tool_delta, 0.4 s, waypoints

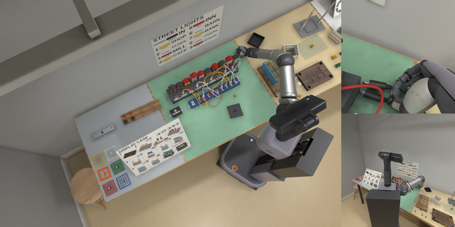R 333 1675 908, -45 89 -9, -18 0 98, 0, tips 15 32 89, 17 39 90, 6 37 54, -8 34 48. Base. Camera 1687, -9 96 27, 100 9 0

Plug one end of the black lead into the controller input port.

R501500497500500500500t501510496i502491494m500501499r500502499 B500500500
